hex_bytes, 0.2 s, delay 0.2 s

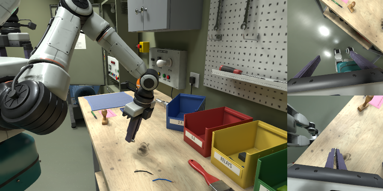R -56 378 667, -29 94 18, 58 2 81, 9. L -486 148 734, 0 100 0, 93 0 -37, 128. Camera 442, 0 29 96, 100 1 0

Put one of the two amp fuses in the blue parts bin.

7CFA2B7057517889A5F1D800800800800800800000
